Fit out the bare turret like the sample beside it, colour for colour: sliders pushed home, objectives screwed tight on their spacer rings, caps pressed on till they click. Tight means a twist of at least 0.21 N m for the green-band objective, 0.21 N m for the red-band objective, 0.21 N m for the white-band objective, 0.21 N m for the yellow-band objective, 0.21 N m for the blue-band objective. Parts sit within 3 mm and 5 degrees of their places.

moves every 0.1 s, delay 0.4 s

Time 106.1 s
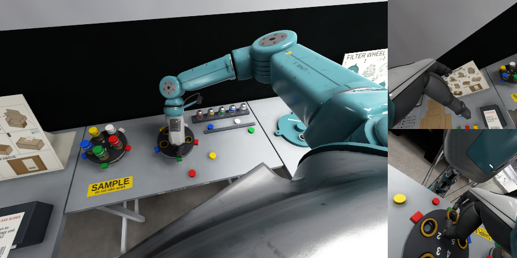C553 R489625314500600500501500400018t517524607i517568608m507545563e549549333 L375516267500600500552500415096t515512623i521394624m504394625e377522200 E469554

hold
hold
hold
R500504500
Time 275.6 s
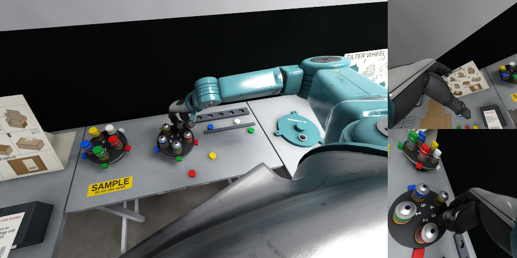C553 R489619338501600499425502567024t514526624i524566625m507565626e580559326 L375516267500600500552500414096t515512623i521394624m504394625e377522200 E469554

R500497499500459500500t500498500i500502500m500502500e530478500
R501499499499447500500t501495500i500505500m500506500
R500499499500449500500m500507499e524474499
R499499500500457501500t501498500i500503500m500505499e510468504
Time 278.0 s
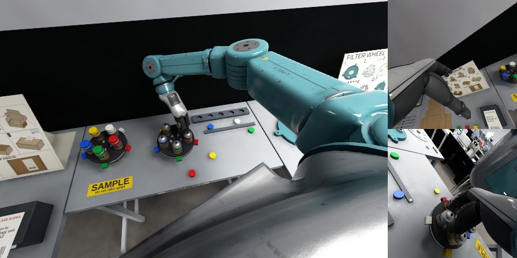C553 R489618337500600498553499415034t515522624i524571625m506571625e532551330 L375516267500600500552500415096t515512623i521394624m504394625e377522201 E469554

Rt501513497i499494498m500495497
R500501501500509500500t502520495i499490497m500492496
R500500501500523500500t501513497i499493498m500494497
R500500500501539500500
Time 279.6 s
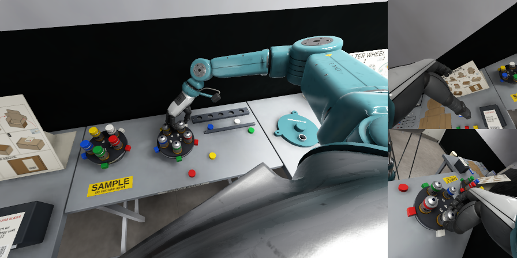C553 R489619338501600501409501459024t514526624i524566625m506565625e572549331 L375516267500600500552500414096t515512623i521394624m504394625e377522201 E469554

R500501498500538500500e509530491
R500500498500540500500e503537490
R500500499501546500500
R500500499501554500500t504517495m500492497
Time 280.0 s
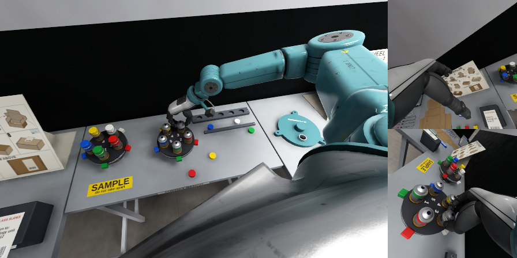C553 R489619338501600500400501506024t514526624i524566625m506565625e580546329 L375516267500600500552500415096t515512623i521394624m504394625e377522201 E469554

R500500499501552500500t502508498i499495499m500496499
R500500499501544500500t499500500i499500500m500501500
R500498499501520500500t499499500i500501500
R500497499501489500500t500499500i500502500m500502500
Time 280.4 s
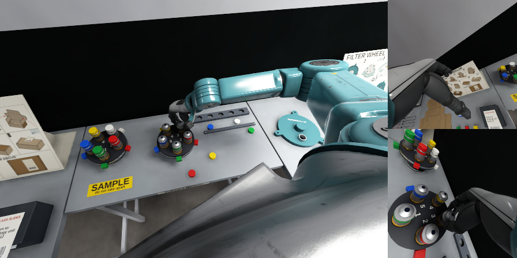C553 R489619338501600499428501570024t514526624i524566625m505565625e581560325 L375516267500600500552500414096t515512623i521394624m504394625e377522201 E469554

R500497499500464499500t501498500i500502500m500502500
R500498499500449499500t500497500i500503500m500503500
R500500499500446500500t500497500i500503500m500504500e527474499
R500500499499451501500e514465505
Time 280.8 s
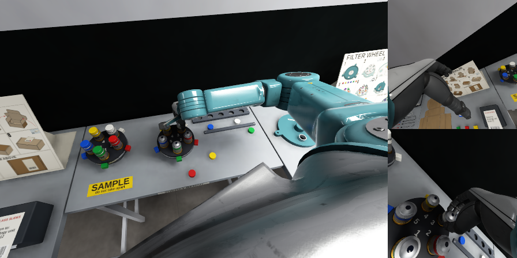C553 R489618338500600500466500594028t513524624i524568625m505567625e570568326 L375516267500600500552500415096t515512623i521394624m504394625e377522201 E469554

R500499500499456501500t501499500i500502500m500503500e502462509
R500499502499460501500e492465510
R500499502500464500500m501501500
R500499502500466500500t501499501i500501500
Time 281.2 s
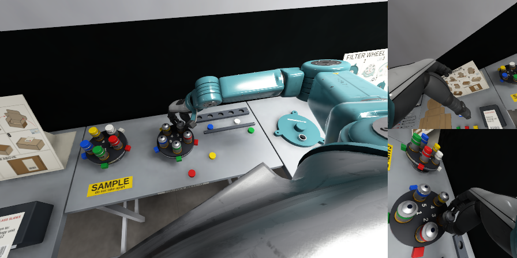C553 R489618337501600500413501549034t513522624i524571625m505571625e581559325 L375516267500600500552500414096t515512623i521394624m504394625e376522201 E469554

R500501500500464500500
R499500500500458500500
R499500500499454500500t501500500
R499500499499448500500e459509507
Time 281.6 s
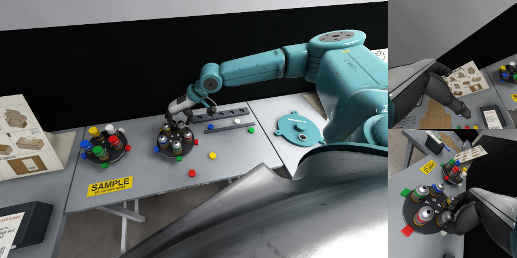C553 R489618338501600500400501500036t514521624i524572625m506573625e580546329 L375515267500600500552500414096t515512623i521394624m504394625e377522201 E469554

R500500499500443500500
R500500500500441500500e443501504
R500500500500441499500
R500500500501440499500
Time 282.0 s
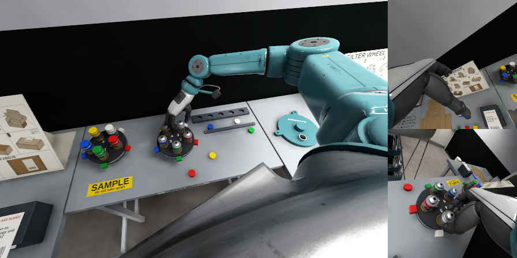C553 R489618338501600500423500436037t515520625i524573625m506573625e571550331 L375516267500600500552500415096t515512623i521394624m504394625e377522201 E469554

R500500500501441499500t500502500i500498500m500498500e452496493
R500501501501448499500t500505500i500495500m500495500
R500503501501459499500t500505500m500495500
R500503501501486499500t500505500i500495500m500495500
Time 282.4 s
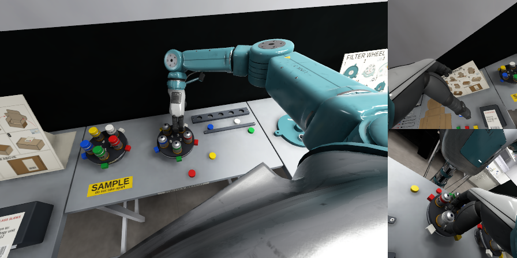C553 R489618337500600499500499400037t515520625i524573625m506573625e548552333 L375516267500600500552500415096t515512623i521394624m504394625e377522201 E469554

R500501501501517499500t499500500i500495500m500495500e507500502
R501501500501540500500t500499500i500498500m500495500
R501501500501553500500t500502500m500499500
R501500501500558500500t501510498i500497499m500497498e549503506
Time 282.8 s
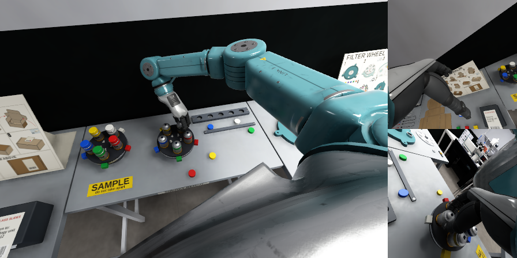C553 R489618337500600499562499422029t515524625i524569625m506568625e532551330 L375516267500600500552500415096t515512623i521394624m504394625e377522201 E469554

R501500501500560500500t502518495i499493498m500494497
R500500501500560500500t503524493i499490497m499490496e558496500
R500499500500560500500t503522494m499489496
R500499500500555501500i498490497
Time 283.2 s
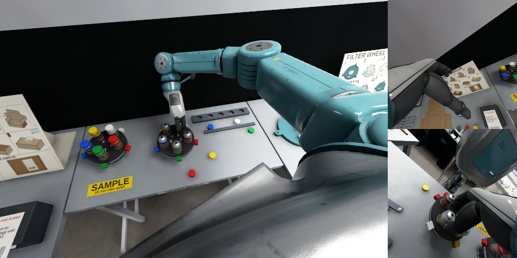C553 R489619337501600500505500400028t514524625i524566626m506566626e541552332 L375516267500600500552500414096t515512623i521394624m504394625e377522201 E469554

R500499499500549501500e540489493
R501499499500544501500t504521494e529482495
R500499500500539501500
R500499499500535501500
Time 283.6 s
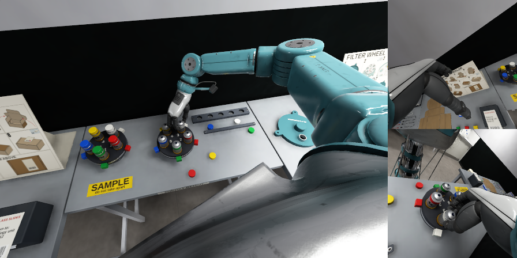C553 R489619338502600500427502432024t514527624i524566625m506566625e564551332 L375516267500600500552500414096t515512623i521394624m504394625e377522201 E469554

R500499498500533501500e513501495
R500500498500534500500e513518493
R500499498500538500500e510530491
R500499498501541500500e503535491
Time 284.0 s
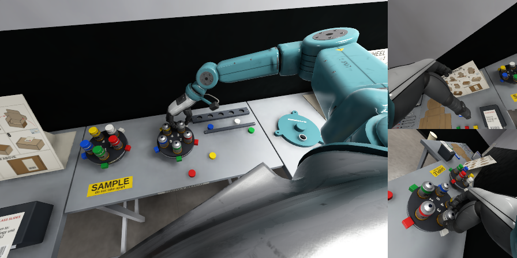C553 R489619338501600500401501488024t515527624i524566625m506565625e577545330 L375516267500600500552500415096t515512623i521394624m504394625e377522201 E469554

R500499499501546500500
R499499499501553500500t503519494
R499499499501552501500t501509498i499495499m500495498
R499499499501544501500t499500500i500499500m500501500
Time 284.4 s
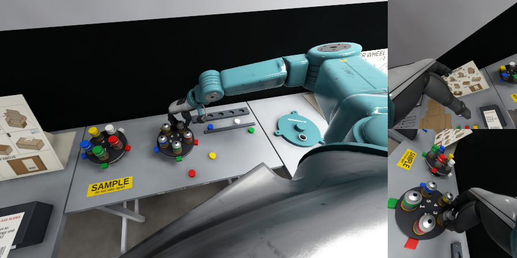C553 R489619338501600499408502540024t514527624i524566625m506566625e582551327 L375516267500600500552500414096t515512623i521394624m504394625e377522200 E469554

R499497499501520500500t500499500i500501500
R500496499501489499500t501499500i500502500m500501500
R500496500500464499500t501498500i500502500m500501500
R501499500499449499500t500497500i500504500m500503500e533475498
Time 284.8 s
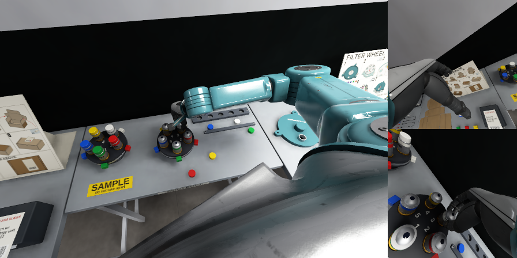C553 R489619338500600499459501591025t514526624i524567625m506566625e574563326 L375516267500600500552500415096t515512623i521394624m504394625e377522200 E469554

R501500500500447500500t500495500i500505500m500506500e527473499
R500500499500452501500t501496500m501506499e514468503
R499500499499456501500t501498500m501503500e501463508
R500499501499461501500e492464509
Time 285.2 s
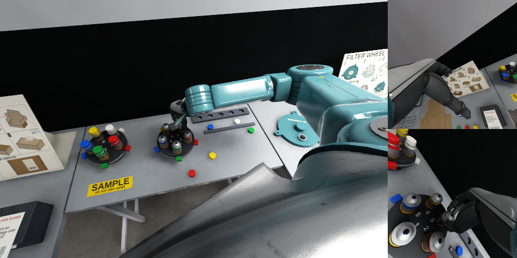C553 R489618338501600500446501584029t514524625i524568625m506568626e575563326 L375516267500600500552500414096t515512623i521394624m504394625e377522201 E469554

R500499502500466500500m500499500
R500499502500468500500
R500500501499467500500
R499499500499462500500
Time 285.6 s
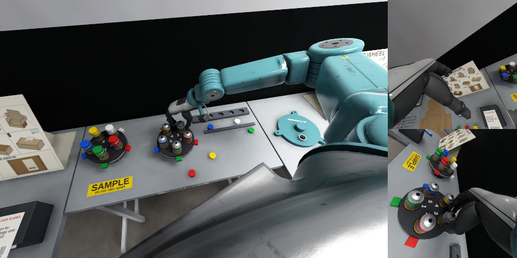C553 R489618337501600500404501527038t515520625i524573626m506574625e581549328 L375516267500600500552500415096t515512623i521394624m504394625e377522201 E469554

R499499500500457500500e474510506
R499500500500452501500
R500500500500446500500
R500500499500442500500e446505505
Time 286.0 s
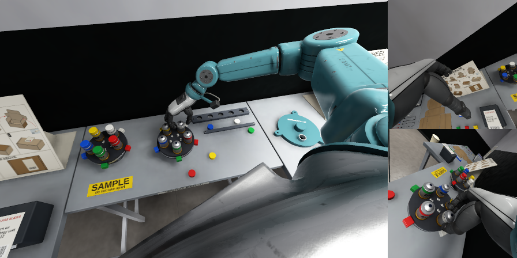C553 R489618338501600500402501478038t515520625i524573626m506573625e577546330 L375516267500600500552500415096t515512623i521394624m504394625e377522201 E469554

R499500500500440500500
R499500500500440499500
R500501500501440499500e447496494
R501501500501445499500t500506500i500495500m500495500
